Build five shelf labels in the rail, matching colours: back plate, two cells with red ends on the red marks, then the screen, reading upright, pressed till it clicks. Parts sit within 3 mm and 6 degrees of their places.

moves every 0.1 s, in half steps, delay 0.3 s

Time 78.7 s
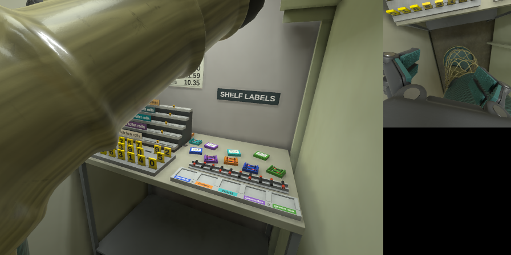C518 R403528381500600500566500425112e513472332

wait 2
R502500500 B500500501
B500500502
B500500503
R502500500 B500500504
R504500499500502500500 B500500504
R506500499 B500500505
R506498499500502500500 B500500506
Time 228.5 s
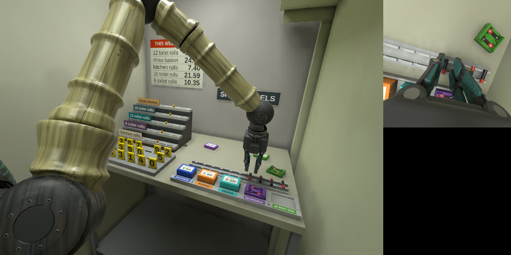C518 R562591405510597522592499460022e463459385

R498500498
hold
hold
hold
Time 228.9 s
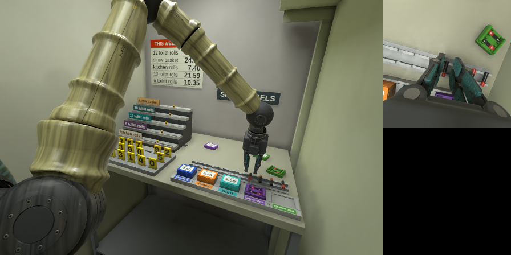C518 R562591405511597523592500460022e464459384

R500514500
R502528502
R504530501e520510509
R502522502
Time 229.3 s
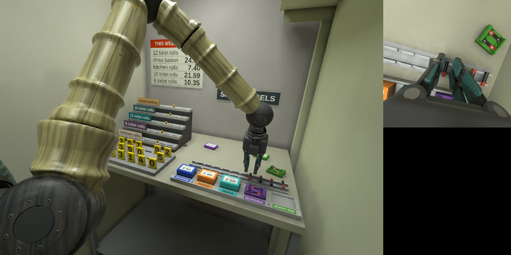C518 R562592405511597523592500460022e465459384

R498510500
R498502498
hold
hold
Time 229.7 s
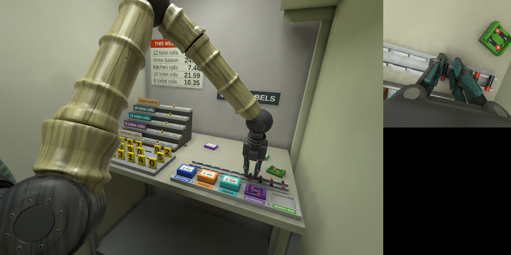C518 R563597406511597523592500460022e468461386

R498498500500500500478
hold
hold
hold
R500492500
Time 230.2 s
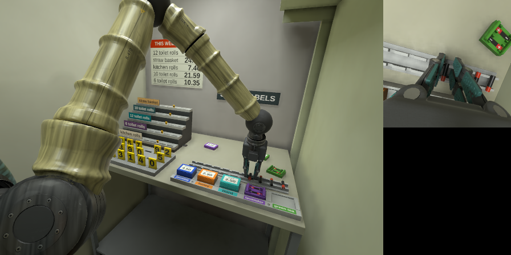C518 R563597406510597523592500460010e468461386

R500478500
R499466496500504500500
R497460490500514500500
R498462486500524500500e454504517
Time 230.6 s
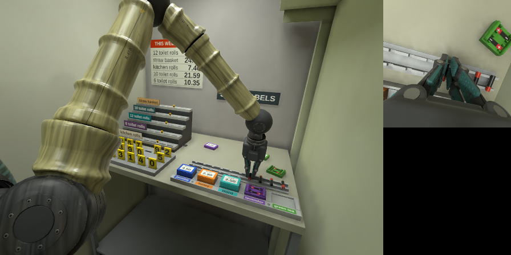C518 R563596406510597523592500460009e467460385

R499468482500532500500e451512525
R499478480500534498500e454516529
R499484478500536500500e460520528
R499490478498538500500e464524531
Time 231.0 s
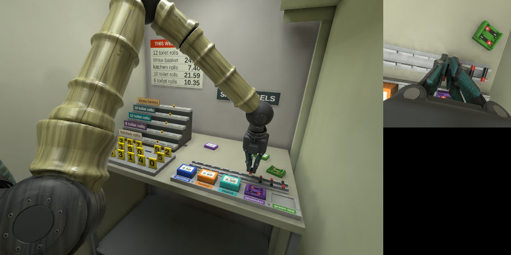C518 R563588403514597522584500446009e458460388

R501496478498538500500e468526533
R501498480500538500500e471528535
R499500478500536500500
R499500478500536500500
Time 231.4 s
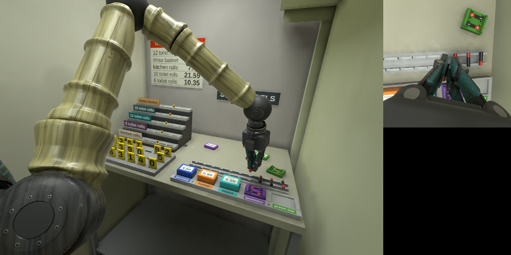C518 R563585399519597517568499427009e450465394

R499500478500538498500
R499498478500538498500e475538536
R499498478500536500500e477540538
R499500478498536500500
